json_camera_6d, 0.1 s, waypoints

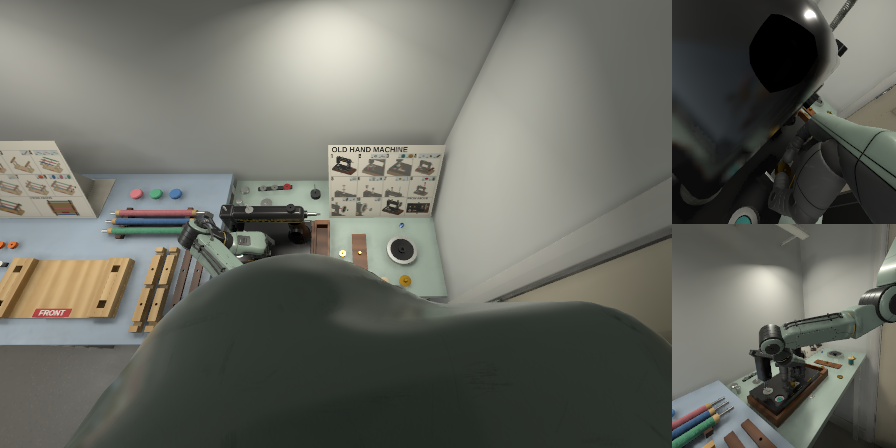R -278 100 976, 0 47 88, 98 -18 9, 9, tips 23 36 129, 24 74 131, 8 54 75, -13 52 68. Base. Camera 982, 0 -47 -89
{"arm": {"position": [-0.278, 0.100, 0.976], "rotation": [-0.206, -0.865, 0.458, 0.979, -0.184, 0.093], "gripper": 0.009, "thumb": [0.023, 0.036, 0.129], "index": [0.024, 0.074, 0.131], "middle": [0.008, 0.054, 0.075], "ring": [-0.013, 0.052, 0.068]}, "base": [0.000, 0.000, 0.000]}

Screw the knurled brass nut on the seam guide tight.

{"arm": {"position": [-0.277, 0.101, 0.976], "rotation": [-0.246, -0.856, 0.454, 0.969, -0.220, 0.111], "gripper": 0.009, "thumb": [0.023, 0.035, 0.129], "index": [0.024, 0.074, 0.131], "middle": [0.008, 0.053, 0.076], "ring": [-0.013, 0.052, 0.068]}, "base": [0.000, 0.000, 0.000]}
